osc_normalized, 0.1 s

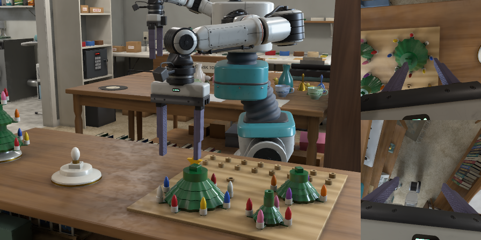R 404 -176 1032, 0 0 -100, 0 -100 0, 128. L 154 701 883, 1 0 -100, 98 -21 1, 75. Base. Camera -22 1732 1203, 16 -96 -23, -99 -17 0

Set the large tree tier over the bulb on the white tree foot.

[0.000, 0.000, 0.000, 0.000, 0.000, 0.000, -1.00, -0.066, 0.022, -0.011, -0.001, 0.006, 0.035, -0.18, 0.000, 0.000, 0.000]
